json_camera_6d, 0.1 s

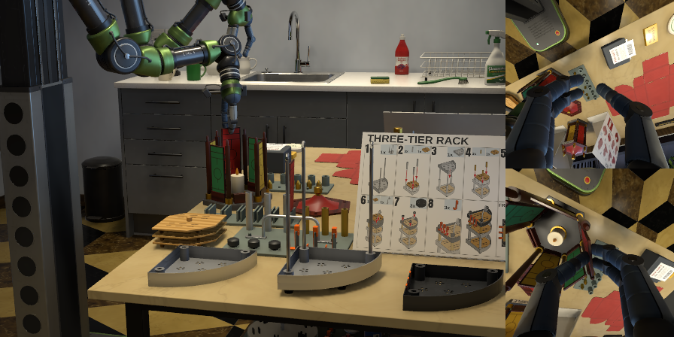R -67 -120 2433, -2 93 38, -24 -37 90, 0, tips 0 -7 144, 12 8 146, -12 8 146. L -38 -375 2629, 2 97 22, 72 -17 67, 18, tips 0 18 145, 12 -17 146, -12 -17 146. Base. Camera 639, -2 -97 -22
{"right": {"position": [-0.067, -0.120, 2.433], "rotation": [-0.972, 0.071, -0.225, -0.235, -0.372, 0.898], "gripper": 0.000, "thumb": [0.000, -0.007, 0.144], "index": [0.012, 0.008, 0.146], "middle": [-0.012, 0.008, 0.146]}, "left": {"position": [-0.038, -0.375, 2.629], "rotation": [-0.694, -0.144, 0.706, 0.720, -0.172, 0.673], "gripper": 0.018, "thumb": [0.000, 0.018, 0.145], "index": [0.012, -0.017, 0.146], "middle": [-0.012, -0.017, 0.146]}, "base": [0.000, 0.000, 0.000]}

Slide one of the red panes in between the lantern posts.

{"right": {"position": [-0.066, -0.113, 2.435], "rotation": [-0.972, 0.071, -0.225, -0.235, -0.372, 0.898], "gripper": 0.000, "thumb": [0.000, 0.014, 0.132], "index": [0.012, -0.012, 0.135], "middle": [-0.012, -0.012, 0.135]}, "left": {"position": [-0.038, -0.375, 2.629], "rotation": [-0.694, -0.145, 0.705, 0.720, -0.172, 0.673], "gripper": 0.018, "thumb": [0.000, 0.019, 0.145], "index": [0.012, -0.017, 0.146], "middle": [-0.012, -0.017, 0.146]}, "base": [0.000, 0.000, 0.000]}
